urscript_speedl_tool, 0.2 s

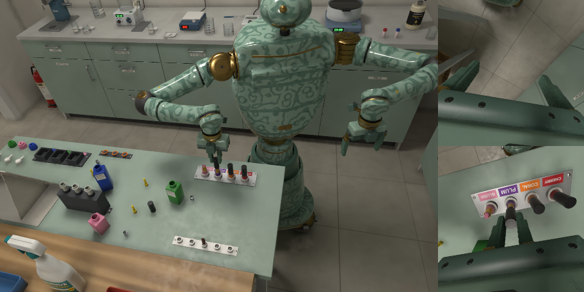R -93 847 808, -1 100 0, 97 1 -24, 20. L 428 819 785, 0 100 0, 99 0 12, 110. Base. Camera 952, -7 69 72, 100 9 0

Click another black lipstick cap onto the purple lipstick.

speedl(in_tool([0.001, 0.001, 0.033, 0.00, 0.00, 0.00]), a=5) # right
rq_move(255) # right
speedl(in_tool([0.000, 0.000, 0.000, 0.00, 0.00, 0.00]), a=5) # left
rq_move(0) # left
set_base([0.000, 0.000, 0.00])
